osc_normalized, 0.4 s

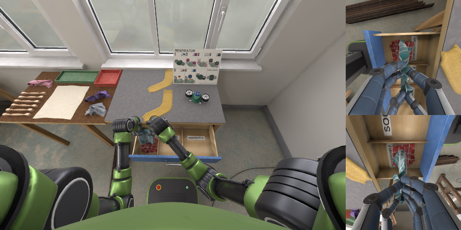R 448 151 857, -1 35 -94, -100 -7 -1, 0, tips 0 -8 144, 12 3 146, -12 3 147. L 450 221 847, 0 -6 -100, 99 -14 1, 0, tips 0 9 146, 12 -3 146, -12 -3 147. Base. Head 0 57. Camera 102 1 1601, 54 0 -84, 0 -100 0

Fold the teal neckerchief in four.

[-0.044, 0.004, 0.002, 0.000, 0.000, 0.000, 1.00, 0.000, 0.000, 0.000, 0.000, 0.000, 0.000, 0.000, 0.000, 0.000, -0.050, 0.003, 0.004, 0.000, 0.000, 0.000, 1.00, 0.000, 0.000, 0.000, 0.000, 0.000, 0.000, 0.000, 0.000, 0.000, 0.000, 0.000, 0.000, 0.000, 0.000]
